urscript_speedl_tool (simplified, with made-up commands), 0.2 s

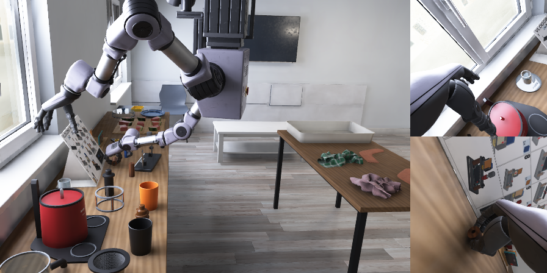R -491 717 1896, -10 84 54, -98 0 -18, 23, tips 14 25 124, 22 64 126, 5 63 125, -11 40 63, -27 37 57. L -491 337 1194, 0 100 0, 98 0 -18, 96, tips 15 12 123, 26 -105 124, 5 -106 125, -16 -106 122, -40 -102 103. Base. Camera 743, 1 28 96, 100 -3 0

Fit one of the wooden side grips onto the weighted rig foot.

right: speedl(in_tool([-0.054, -0.001, -0.084, 0.00, 0.00, 0.00]), a=5)
right: rq_move(233)
right: set_thumb([-0.001, 0.006, 0.000])
right: set_index([-0.001, -0.008, -0.004])
right: set_middle([0.000, 0.000, 0.000])
right: set_ring([0.000, 0.000, -0.005])
right: set_little([0.000, 0.000, -0.007])
left: speedl(in_tool([0.000, 0.000, 0.000, 0.00, 0.00, 0.00]), a=5)
left: rq_move(0)
left: set_thumb([0.000, 0.000, 0.000])
left: set_index([0.000, 0.000, 0.000])
left: set_middle([0.000, 0.000, 0.000])
left: set_ring([0.000, 0.000, 0.000])
left: set_little([0.000, 0.000, 0.000])
set_base([0.000, 0.000, 0.00])
